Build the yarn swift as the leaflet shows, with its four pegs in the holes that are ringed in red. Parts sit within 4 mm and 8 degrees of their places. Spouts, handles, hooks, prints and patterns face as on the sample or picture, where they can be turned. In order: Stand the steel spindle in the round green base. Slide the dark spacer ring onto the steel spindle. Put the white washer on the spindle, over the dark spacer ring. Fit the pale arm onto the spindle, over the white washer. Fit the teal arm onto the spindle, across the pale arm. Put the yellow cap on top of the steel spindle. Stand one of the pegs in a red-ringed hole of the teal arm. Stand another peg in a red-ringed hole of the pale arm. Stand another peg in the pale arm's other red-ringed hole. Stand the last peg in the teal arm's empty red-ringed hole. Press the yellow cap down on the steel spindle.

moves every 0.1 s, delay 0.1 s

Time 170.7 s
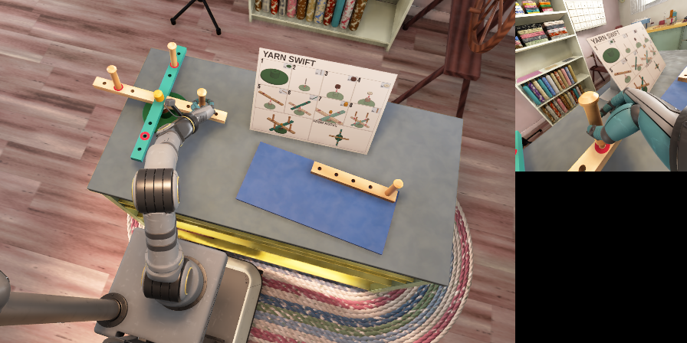C570 R454760410478554581598512519008t514525604i513553605m506538552e450681310

R502511500500499502500t501522492i504479492
R501513500500499503500
R501515500t500521492i504479491e507506507
R500517500500500503500
R500518500
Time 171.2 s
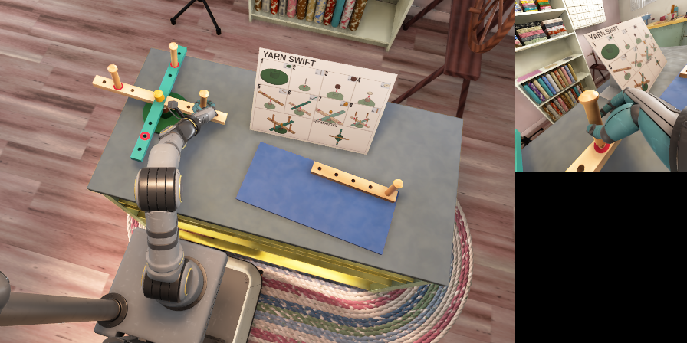C570 R455763410476552582597514519007t516526604i514553605m506537553e451682311

R498518500499500502500
R498517501
R498515501499500501500
R499512501
hold
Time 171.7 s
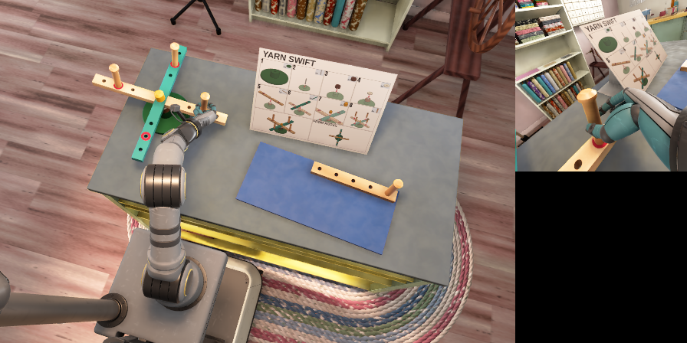C570 R455767410476551582597516519007t518526604i516553605m506538553e452684314

R498510501
hold
hold
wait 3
R498504500500500499500
R498500500502500498500
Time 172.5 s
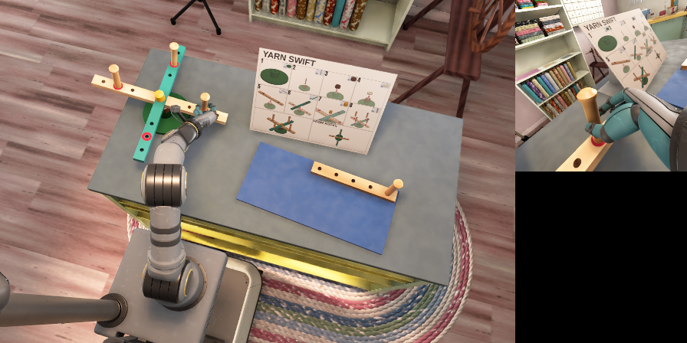C570 R455768410476551582597516519007t518526604i516553605m506538553e452684314

R498495500503500496500
R498491500504500494500t498516495i500482493
R496488501503500491500t500505499i500494499
R495486501501500489500t502499500i501500500
R494486502499501489500t502499500i501501500
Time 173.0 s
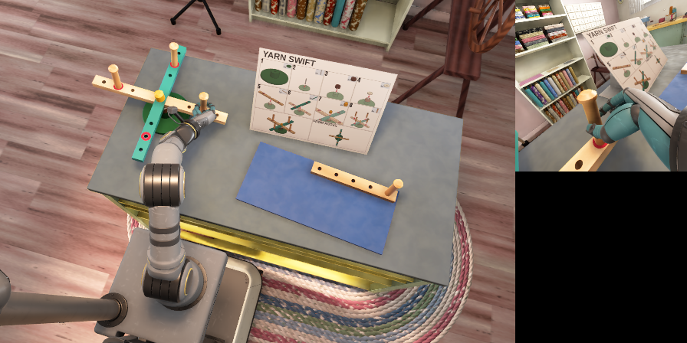C570 R454765410479549585598508519008t517525604i514554606m506538553e450684313

R495487501498501490500t501498500i501502500
R497490501t500498500i501502500
R499494501499500496500t499494500i501506500m500500501
Rt497492500i499507500m500499505
Rt496494500i498506500m500499506
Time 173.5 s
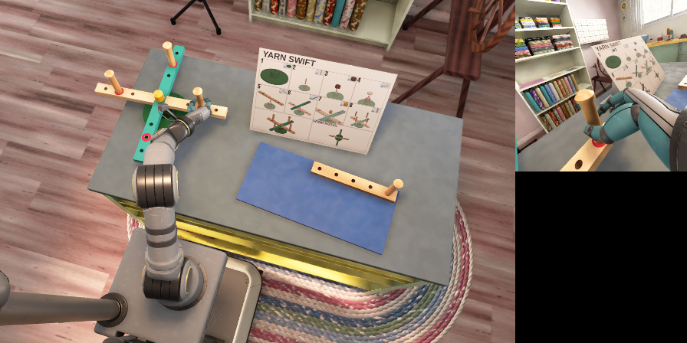C570 R452761410485552584598498518013t518521604i516557606m506538553e448683313

Rt496497500i497504500m499499506
Rt497499500m499500505
hold
hold
hold
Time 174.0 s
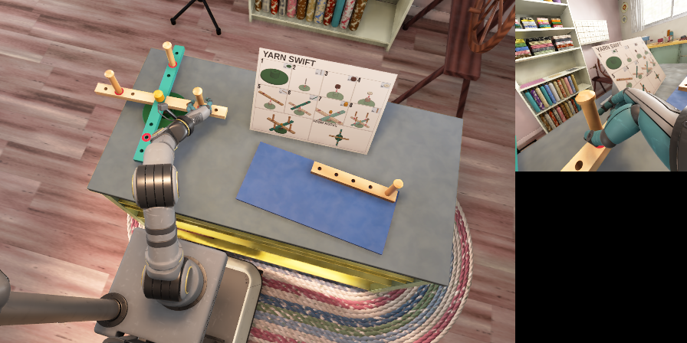C570 R452761410486553584598497518022t513515604i513563606m505536562e448683313

hold
R501498497
R501497495
R502494489
R504492484
R508490477500501500500
R514489472500502500500
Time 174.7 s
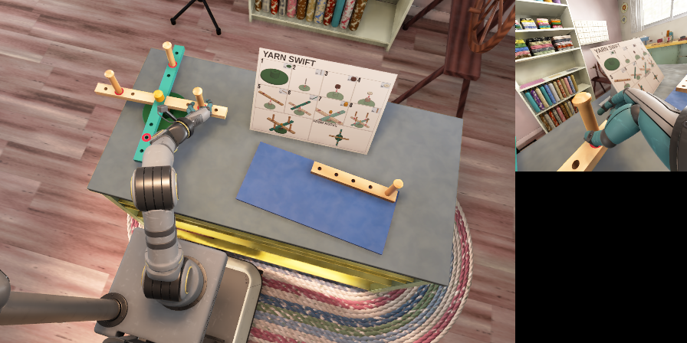C570 R453760408486553584598497518022t513515604i513563606m505536562e448681310

R524491469500505500500
R534494468500508500500
R546498468499511500500
R555501468499514501500
R562503468499515501500
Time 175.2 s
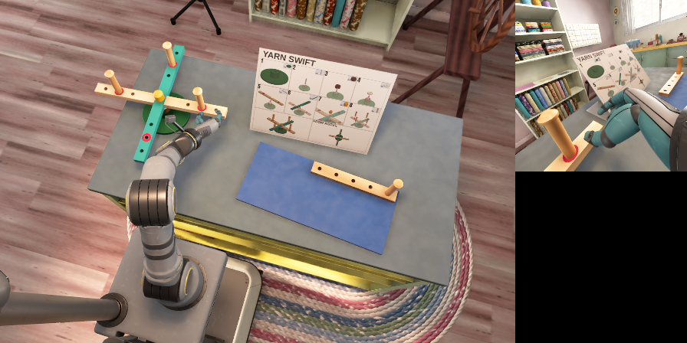C570 R465756395493553585600498510022t513515604i513563606m505536562e450675300

R564504468499515501500
R566504469499514500500
R566505469499514500500
R566505468499513500500
R566505468499513500500
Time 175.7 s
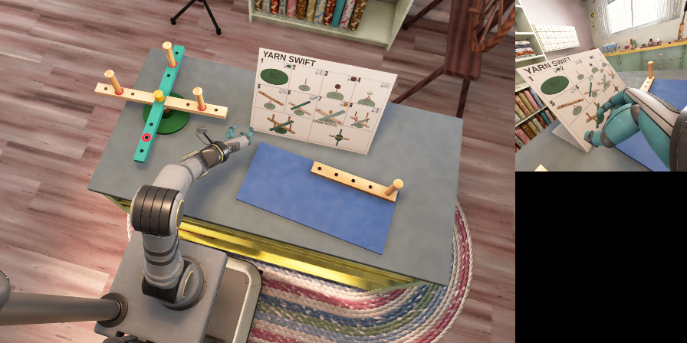C570 R492758383510554584599498490022t513515604i513563606m505536562e454674297

R566505468499512500500
R566505468499512501500
R566505468499511501500
R566505468499510501500
R566505468500509500500
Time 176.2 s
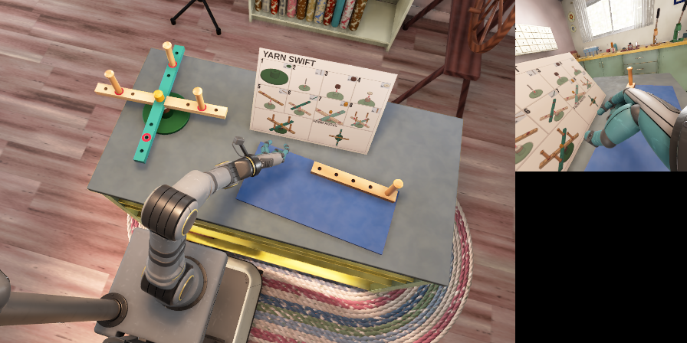C570 R520760370523555580596499473022t513515604i513563606m505536562e461675297

R566505468500509500500
R566504467499509500500
R566505467499509501500
R566505467499508501500
R566505467500508501500
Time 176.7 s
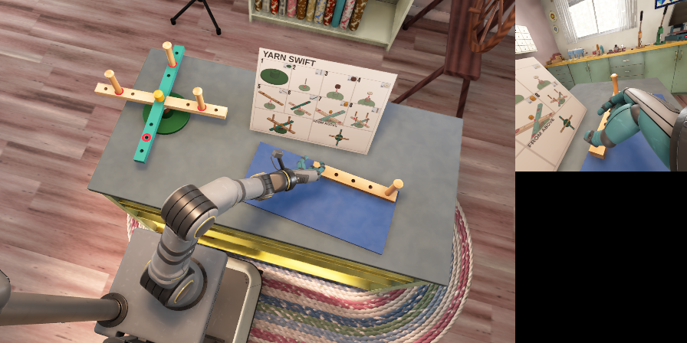C570 R547762358532556577592499462022t513515604i513563606m505536562e471679298

R566504467499508500500
R565504467499508500500
R565504467499508500500
R565505468500508500500
R563506470500507501500
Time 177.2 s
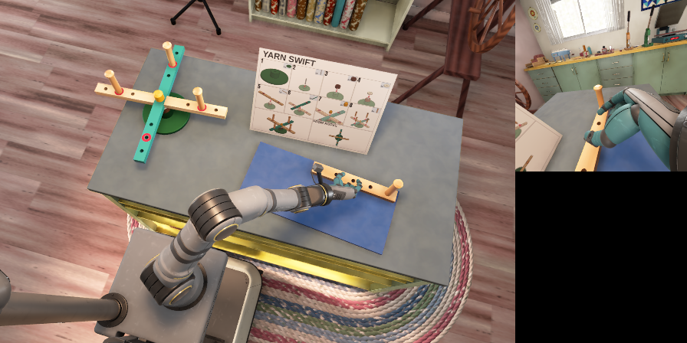C570 R572764346539557573588500453022t513515604i513563606m505536562e480684298

R559508473500507501500
R550508479499506500500
R539509486499505500500
R526508493
R515506498500502500500
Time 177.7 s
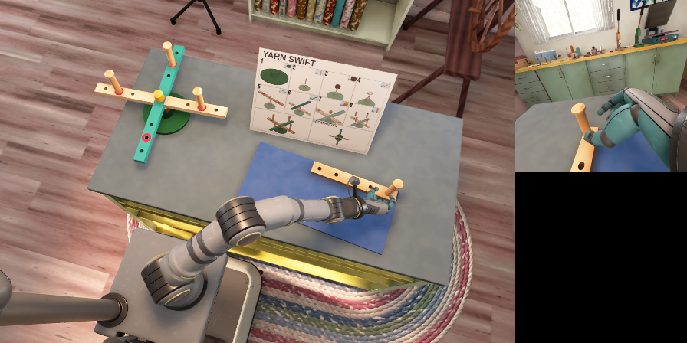C570 R596767336545558568583500445022t513515604i513563606m505536562e493696298

R507504500
hold
hold
hold
hold
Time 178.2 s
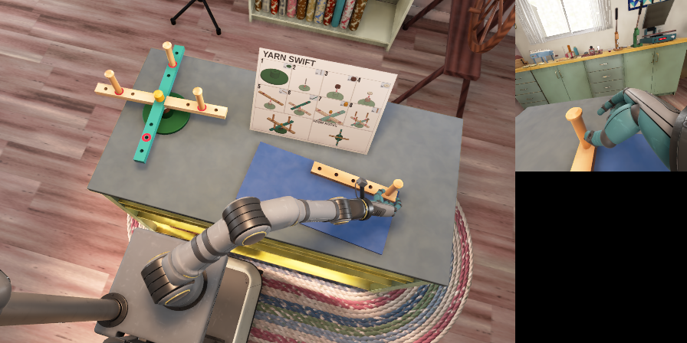C570 R599769336546558568583500444022t513515604i513563606m505536562e494698299

hold
hold
hold
R499500500
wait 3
R502502504
R505506508
R509513514
R513518518
R513520519
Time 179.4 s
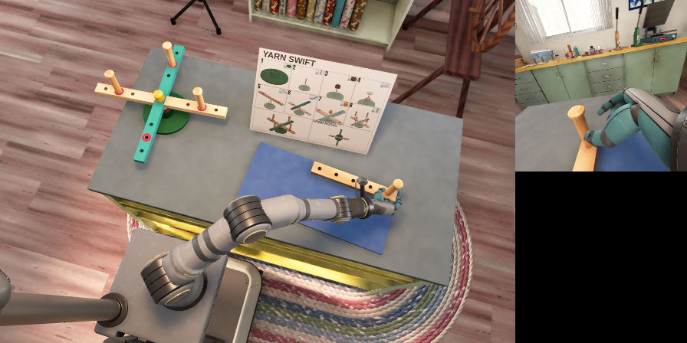C570 R600772339546558568583500444022t513515604i513563606m505536562e496703302

R512518517
R508513513
R505508508
R503504504
hold
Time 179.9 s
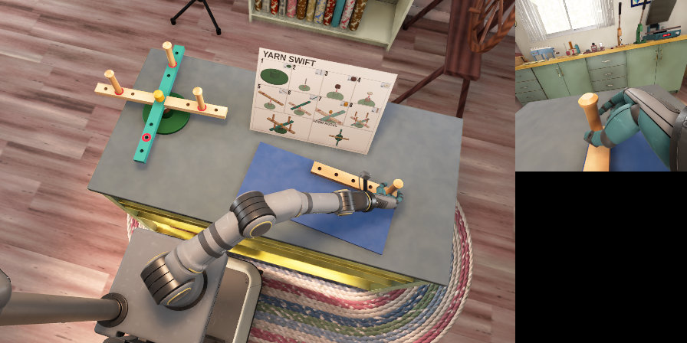C570 R604778344546558568583500444022t513515604i513563606m505536562e498711306

hold
Rt499503500i499496500
Rt499505500i499494500
hold
Rt500504500i500493499
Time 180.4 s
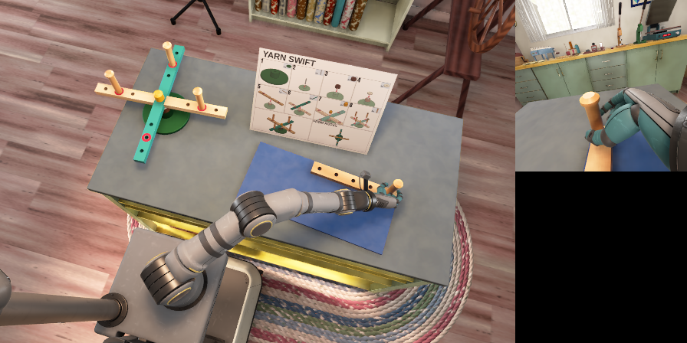C570 R605778344546558568583500444017t512518604i513560606m505536562e498711306

Rt500504500i500493499
Rt500504500i500494500
Rt500504500i500496500
Rt500499500i501500500
Rt501504499i501495498
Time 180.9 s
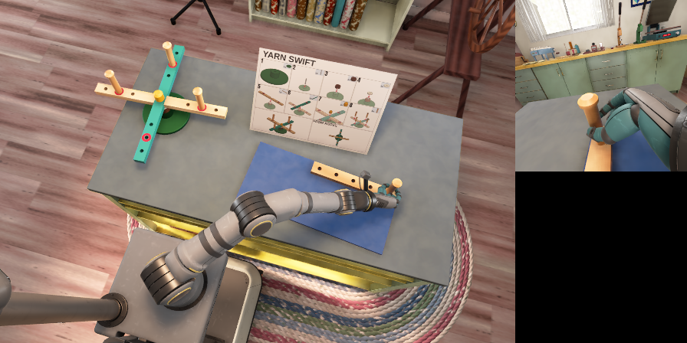C570 R605778344546558568583500444010t513522605i513553606m505536562e498711306

Rt501509498i502490497m500500498
Rt501514496i501487496m500500497
hold
Rt501514496m500500497
Ri502488496
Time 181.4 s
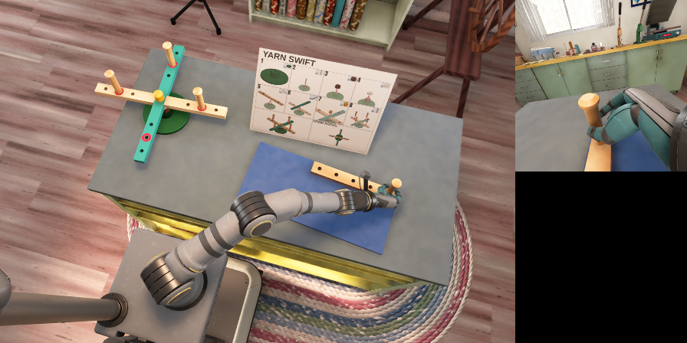C570 R605778344546558568583500444008t513524604i513552605m505537559e498711306

Ri502487496m500500497
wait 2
Rm500500498
hold
R500497500
R500493500m500500498
R500488500
R499484500
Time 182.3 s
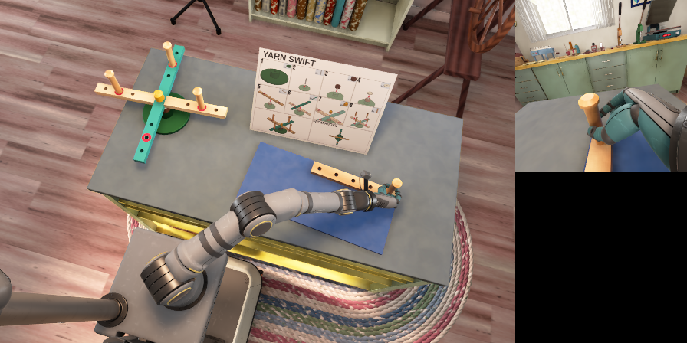C570 R605777344546558568583500444008t512524604i513552605m505537554e497710306

R499480501
R500479501
R500483500
R500487500
hold
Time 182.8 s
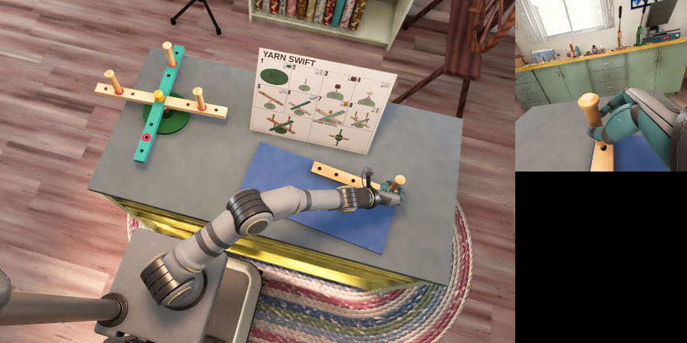C570 R605770345546558568583500444008t512524604i513552605m505537553e495707306

hold
R500498500
hold
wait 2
R495499502
R488498503
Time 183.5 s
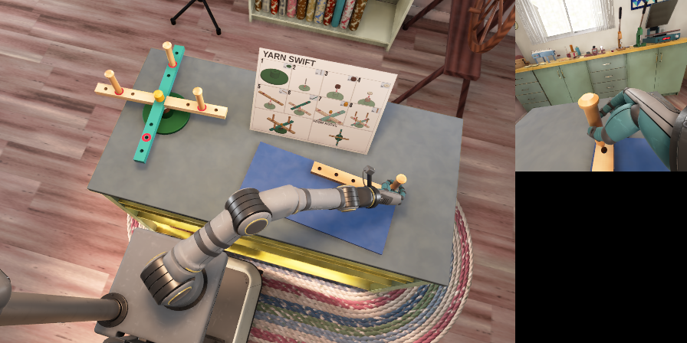C570 R604768344546558568583500444008t512524604i513552605m505537553e495705306

R475497507
R463496510500499500500
R450494514
R440493516
R433493518500499500500
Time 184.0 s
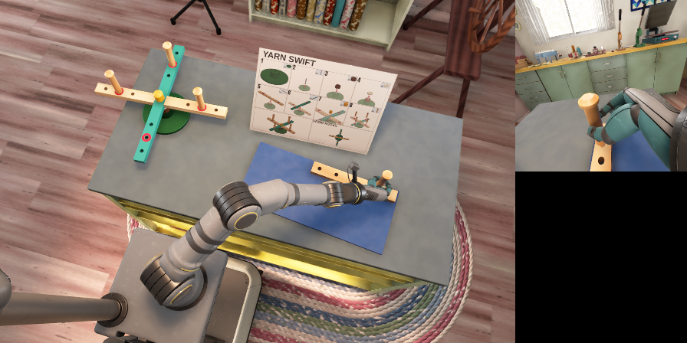C570 R592767348546557568583500444008t512524604i513552605m505537553e489698307

R431493518
R430493518
R430493518
R430493518
R430493518
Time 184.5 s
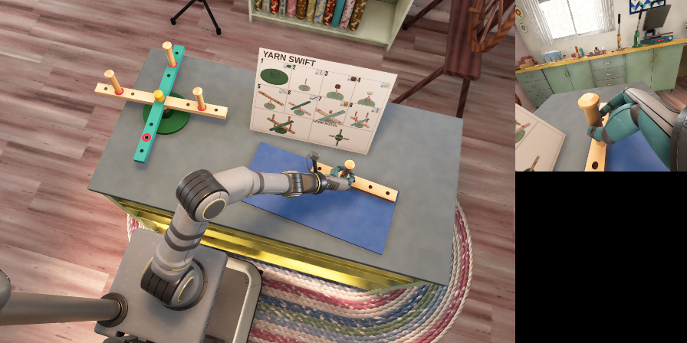C570 R564764354545557569583500445008t512524604i513552605m505537553e472686309

R430493518500499500500
R430493518
R429493518500498501500
R429493518499498501500
R430493517499498501500t502513497m500501499
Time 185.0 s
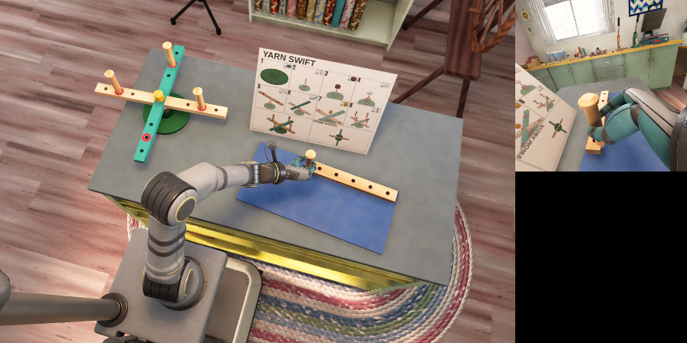C570 R532761361544557569584500446008t512524604i513552605m505537553e455677303

R430493517499497500500
R430493516500496500500
R430493516500496500500
R430493515500495500500
R430493515500494500500
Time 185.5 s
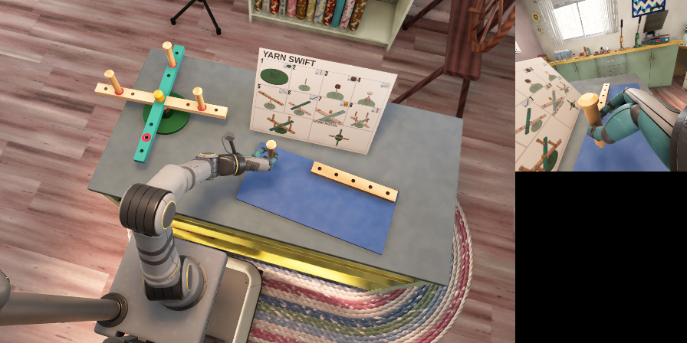C570 R506758366541557571586500450008t513524604i513552605m505538552e448674298

R430493515500493500500
R431493515500492501500
R431493515500491501500
R431493514500490501500
R431493513500489500500
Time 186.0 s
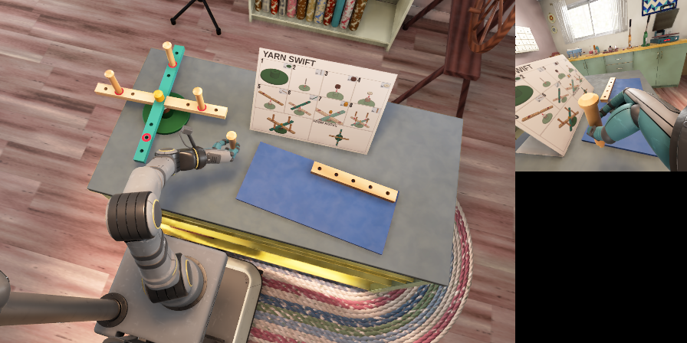C570 R477755372534557575591500459008t513524604i513552605m505538552e443672294

R431493513500488500500
R431493513500487500500
R431494513500486500500
R432493513500485500500
R432493513500484500500
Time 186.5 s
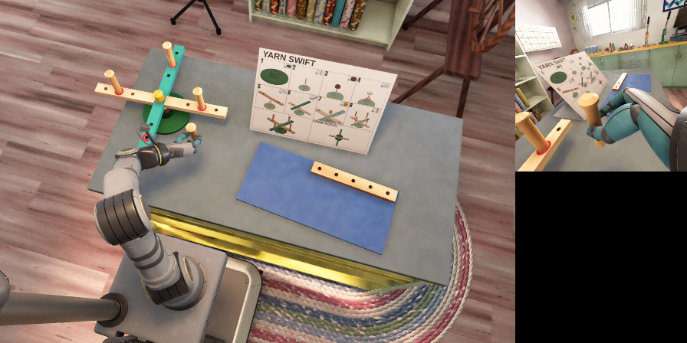C570 R446752377519557580597500477008t513524604i513552605m505538552e436673294

R432493513500483500500
R433494513500482501500
R437497513500482501500
R444500512500484501500
R456504509500487500500
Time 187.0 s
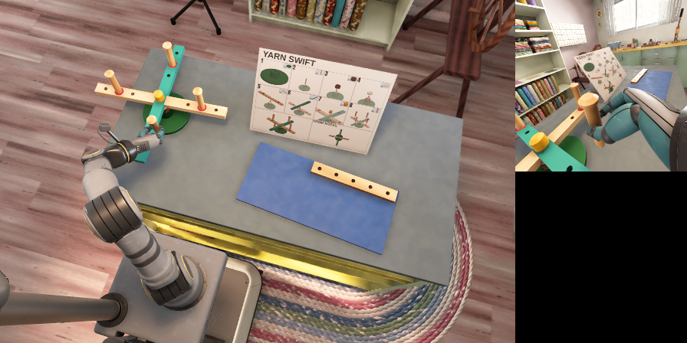C570 R420750381501557582600500499008t513524604i513552605m505538552e432674295

R469506506500490500500
R483507504
R493506502
R499504501
hold
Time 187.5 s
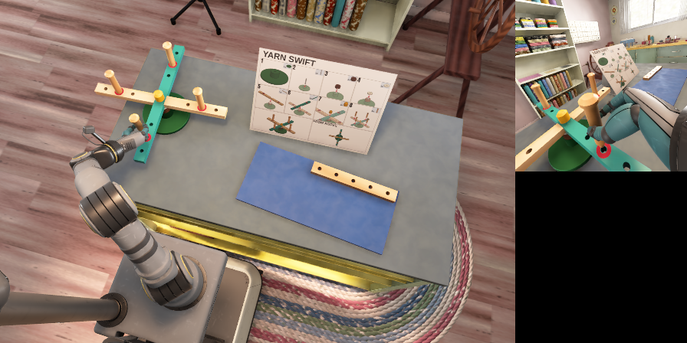C570 R409753383492557582600500510008t513524604i513552605m505538552e428677298

R501501500
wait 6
R502499500
R503499500
hold
hold
